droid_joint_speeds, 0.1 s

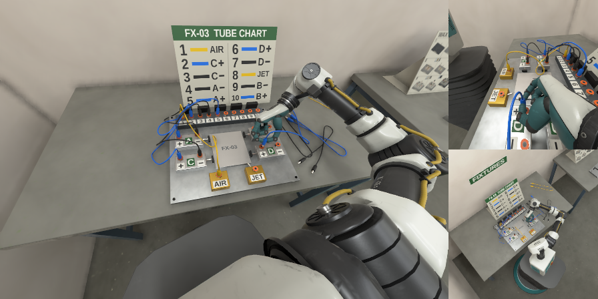R joints 16 77 107 131 -93 -24, 336 -326 75, -58 31 -75, 48 88 0, 2, tips 17 34 106, 18 58 108, 6 45 63, -10 43 56, -22 42 51. Torso joints 208. Base. Head -27 48. Camera 141 -41 487, 46 -30 -84, -45 -89 7

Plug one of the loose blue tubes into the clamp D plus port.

[0.00, 0.00, 0.00, 0.00, 0.00, 0.00, 1.00, 0.000, 0.000, 0.000, 0.000, 0.000, 0.000, 0.000, 0.000, 0.000, 0.000, 0.000, 0.000, 0.000, 0.000, 0.000, 0.000, 0.000, 0.000, 0.00, 0.00, 0.00]
